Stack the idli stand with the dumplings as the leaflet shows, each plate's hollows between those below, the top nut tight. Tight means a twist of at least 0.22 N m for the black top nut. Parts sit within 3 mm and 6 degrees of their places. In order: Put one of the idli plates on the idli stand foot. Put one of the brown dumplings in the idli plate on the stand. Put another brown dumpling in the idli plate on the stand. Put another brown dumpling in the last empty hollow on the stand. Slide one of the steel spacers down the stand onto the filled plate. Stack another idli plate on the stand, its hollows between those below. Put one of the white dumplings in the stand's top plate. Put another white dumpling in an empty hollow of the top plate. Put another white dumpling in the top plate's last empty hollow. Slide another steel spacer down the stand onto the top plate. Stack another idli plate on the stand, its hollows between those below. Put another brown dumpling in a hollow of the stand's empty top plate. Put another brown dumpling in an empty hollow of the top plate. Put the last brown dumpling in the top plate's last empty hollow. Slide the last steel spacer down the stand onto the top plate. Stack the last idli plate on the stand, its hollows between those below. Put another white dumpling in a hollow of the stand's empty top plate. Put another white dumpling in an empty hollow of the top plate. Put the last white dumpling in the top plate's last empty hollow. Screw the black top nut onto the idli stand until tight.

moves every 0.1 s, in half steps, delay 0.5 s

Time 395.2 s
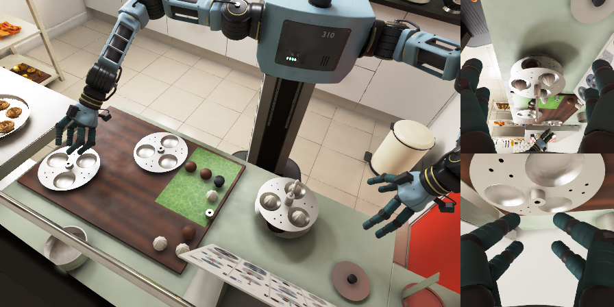C549 R398671395458571443580500440034t518475631i519525631m481525631r481475631e449601491 L602647341465593514463500407112t519566631i519434631m481434631r481566631e658589400

hold
R494512492
R488528482
R478544471
R476546468
R480540473
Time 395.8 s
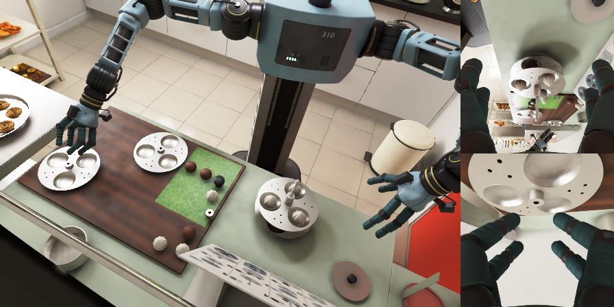C549 R398671395458571443580500440034t518475631i519525631m481525631r481475631e449601491 L602647341465593514463500407112t519566631i519434631m481434631r481566631e658589400

R486526483t500506500i500495500m500494500r500506500
R493514490t500503500i500498500m500497500r500503500
Rt500509498i500487497m500487497r500513497
R500502500t500505500i500496500m500495500r500505500
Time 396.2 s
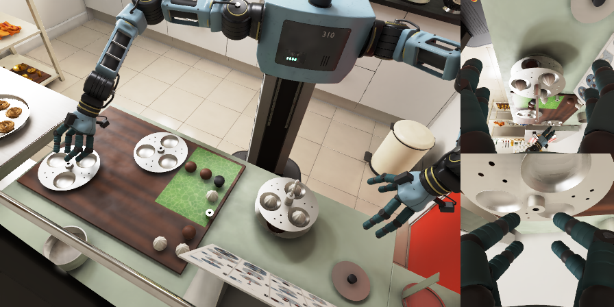C549 R396677391458571443580500440034t518475631i519525631m481525631r481475631e448604487 L602647341465593514463500407112t519566631i519434631m481434631r481566631e658589400

Ri500496500
Rt500498500i500503501m500498501r500502501
Rt500505498i500493498m500494498r500506498
Rt500513495i500481492m500482492r500518492
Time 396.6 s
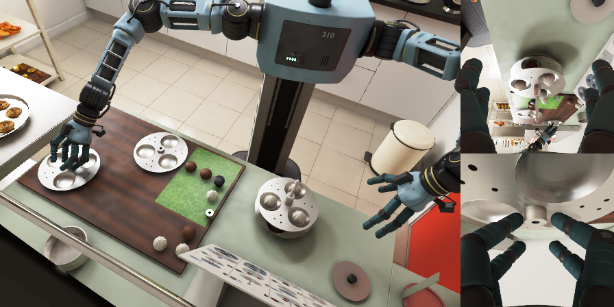C549 R393682387458571443580500440027t518478631i519522631m481522631r481479631e447607480 L602647341465593514463500407112t519566631i519434631m481434631r481566631e658589400

R503494501
R507470500500496500500t500509497i500488496m500493497r500507497
R521442498500492500500
R558424493500482500500t500510496i500485494m500495498r500505498
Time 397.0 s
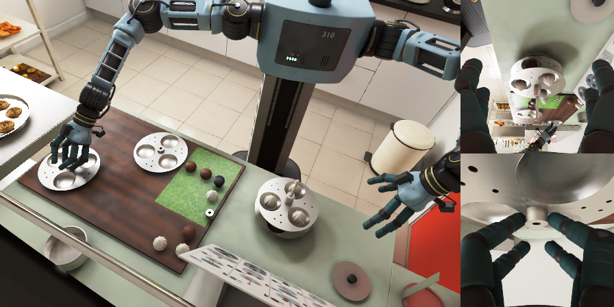C549 R393682387458571443580500440022t518480631i519519631m481516631r481484631e447607480 L602647341465593514463500407112t519566631i519434631m481434631r481566631e658589400

R598422485498472501500t500512495i500481492m500491496r500509496
R630434479500464500500t500514494i500478490m500488494r500511494e505484544
R646446475499460498500t500516494i500475488m500486493r500514493e506492534
R653454473499460498500t500517493i500472486m500484491r500516491
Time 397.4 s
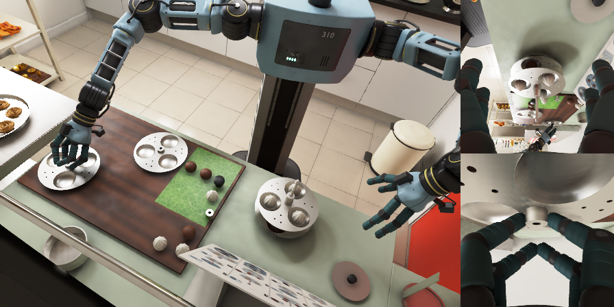C549 R393680387458571443581500441018t518482630i519517630m481506627r481494627e447607480 L601647341465593514463500407112t519566631i519434631m481434631r481566631e658589400

R653456473499458498500t500518492i500471485m500483490r500517490
R653456473500458500500
R655458474500458500500
R655458474499458498500
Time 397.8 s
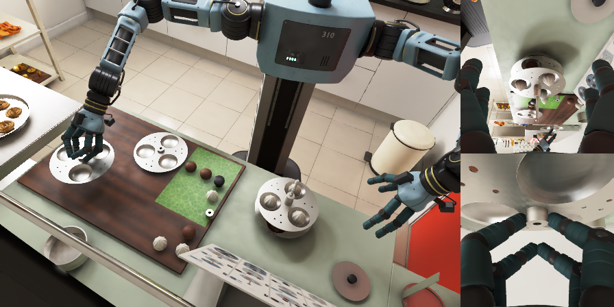C549 R410667384468571437589501455018t518483630i519517630m481506627r481494627e448603488 L602647341465593514463500407112t519566631i519434631m481434631r481566631e658589400

R655458474499458498500
R654456472499458498500
R654456472500460500500
R654456472500460500500
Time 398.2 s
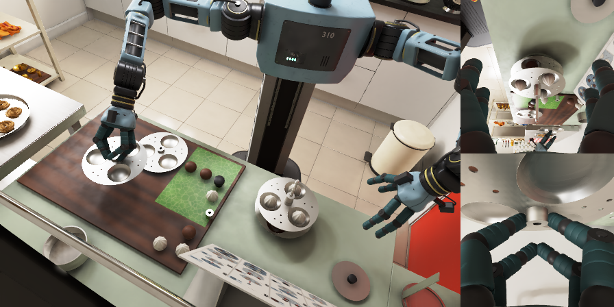C549 R437660379484571431598501478017t518483630i519517630m481505627r481495627e449602492 L602647341465593514463500407112t519566631i519434631m481434631r481566631e658589400

R655458474499458498500
R654456475499458498500
R653456473499458498500
R653456473500460500500e508512396 Le496500498
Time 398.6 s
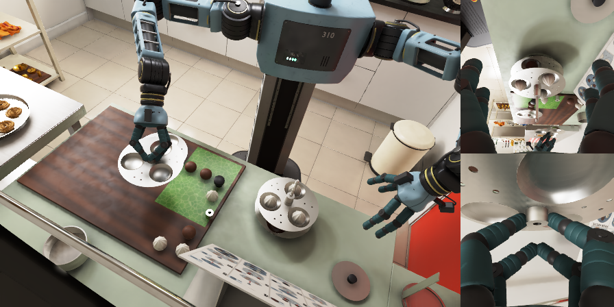C549 R465653374502571429600500503017t518483630i519517630m481505627r481495627e448602489 L602647341465593514463500407112t519566631i519434631m481434631r481566631e658589400

R653458473500460500500e515508389
R653460473500460500500e527504381
R653464473499460498500e535506383
R653474473499460498500e547508382
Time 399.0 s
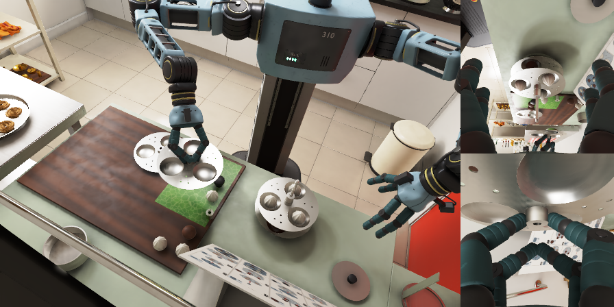C549 R492645369519571432596500527017t518483630i519517630m481505627r481495627e447605477 L602647341465593514463500407112t519566631i519434631m481434631r481566631e658589400

R653484473499460498500e558508385
R646496475499462498500e568510390
R634504478499466498500e570506403
R604508483499474498500
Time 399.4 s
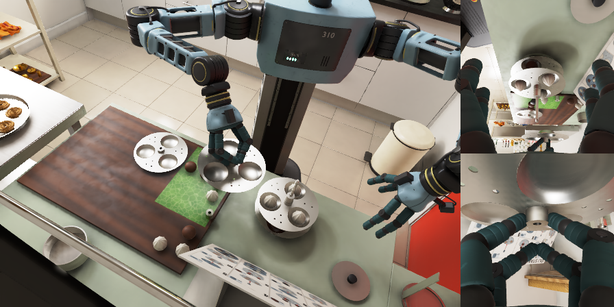C549 R519638364535571439587500550017t518483630i519517630m481505627r481495627e449607458 L602647341465593514463500407112t519566631i519434631m481434631r481566631e658588400

R573504490497484499500
R538500496497492499500
hold
hold
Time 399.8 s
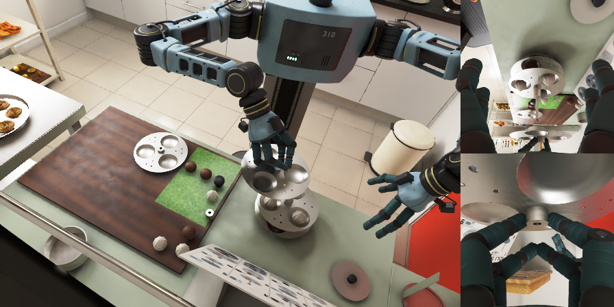C549 R547636359549571449572500569017t518483630i519517630m481505627r481495627e459608437 L602647341465593514463500407112t519566631i519434631m481434631r481566631e658588400

R498500501
hold
hold
hold
